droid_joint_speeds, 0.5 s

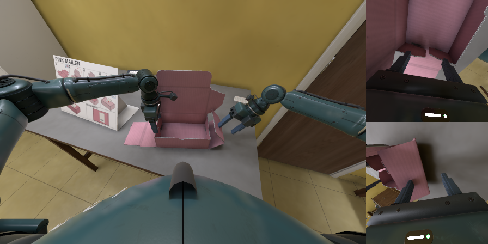R joints 69 60 -79 102 103 -65 37, 450 -198 920, 1 51 -86, -4 -86 -51, 71. L joints 86 32 -95 94 86 -83 -28, 478 119 923, 1 0 -100, -100 2 -1, 80. Torso joints 413. Base. Head 0 48. Camera 105 0 1339, 67 0 -74, 0 -100 0

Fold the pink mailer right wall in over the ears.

[0.02, -0.27, -0.07, 0.01, -0.05, 0.21, 0.22, 0.44, 0.00, 0.00, 0.00, 0.00, 0.00, 0.00, 0.00, 0.27, 0.000, 0.000, 0.000, 0.000, 0.00, 0.00]
